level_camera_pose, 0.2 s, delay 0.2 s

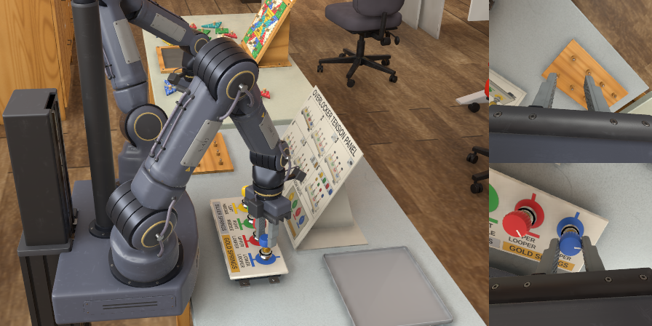R 64 889 1237, 0 100 0, 62 0 -78, 31. L -129 798 1697, 0 100 0, -74 0 67, 39. Base. Camera 1839, 1 49 87, 100 -1 0
R516722559500600500562500422031 L468699674500600500426500567039 B500500500

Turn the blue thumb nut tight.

R516722559501600500536500407021
